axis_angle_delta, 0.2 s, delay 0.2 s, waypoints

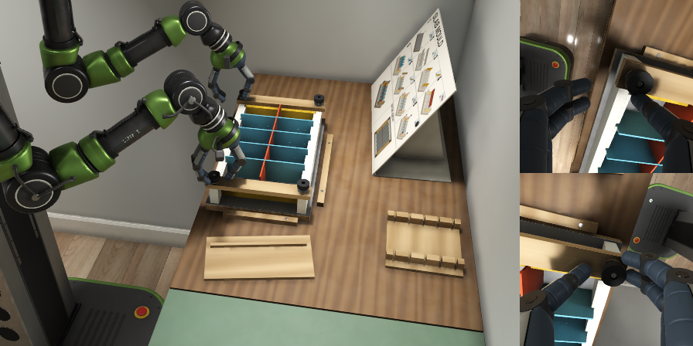R 458 38 958, -7 -2 -100, -94 -33 7, 34, tips 0 -25 146, 12 25 147, -12 27 147. L 419 369 960, 6 -1 -100, 98 18 6, 44, tips 0 36 147, 12 -25 146, -12 -25 146. Base. Camera 732 -961 1833, -13 75 -64, 98 17 0

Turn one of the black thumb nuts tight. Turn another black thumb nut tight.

right position: 0.0 -0.1 0.0; rotation: -0.15 -0.99 0.04 0.7; gripper: 3.3; thumb: 0.0 -0.1 0.0; index: 0.0 0.0 0.0; middle: 0.0 -0.2 0.0
left position: 1.1 3.8 0.0; rotation: 0.31 0.71 0.63 1.6; gripper: 2.4; thumb: 0.0 -2.1 -0.4; index: 0.0 0.1 0.1; middle: 0.0 0.1 0.0
base: 0.0 -0.1 -0.1
